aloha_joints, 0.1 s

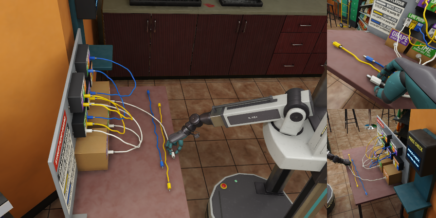R joints 16 60 48 57 -38 -63, 602 -25 767, 6 31 -95, 97 20 12, 22, tips 16 30 121, 24 67 123, 6 67 123, -9 31 78, -18 32 70. Torso joints 707. Base. Camera 694 1097 2095, -1 -75 -66, -100 -4 6
[0.275, 1.039, 0.048, 1.001, -0.671, -1.101, 0.24, 0.016, 0.030, 0.121, 0.024, 0.067, 0.123, 0.006, 0.067, 0.123, -0.009, 0.031, 0.078, -0.018, 0.032, 0.070, 0.707, 0.000, 0.000, 0.000]

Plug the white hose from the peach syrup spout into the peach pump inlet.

[0.273, 1.034, 0.049, 1.008, -0.668, -1.107, 0.27, 0.014, 0.027, 0.122, 0.024, 0.067, 0.123, 0.006, 0.067, 0.123, -0.008, 0.031, 0.078, -0.018, 0.032, 0.070, 0.706, 0.000, 0.000, 0.000]
